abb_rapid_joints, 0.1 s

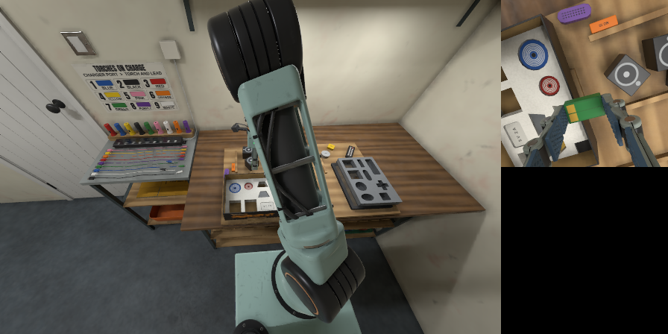R joints -33 33 -31 108 24 47 84, 489 76 149, -2 1 -100, 100 -8 -2, 50. Torso joints 393. Base. Camera -4 129 724, 62 -4 -78, -7 -100 0
MoveAbsJ [-33.2,33.4,-30.6,107.5,23.6,46.7,84.5], vmax, fine, tool0;
g_MoveTo 49.6;
Set_torso [393.3];
Set_base [0.0,0.0,0.0];

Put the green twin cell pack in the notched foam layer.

MoveAbsJ [-32.6,28.2,-31.7,116.5,21.8,43.4,80.9], vmax, fine, tool0;
g_MoveTo 41.5;
Set_base [-0.1,0.1,0.0];
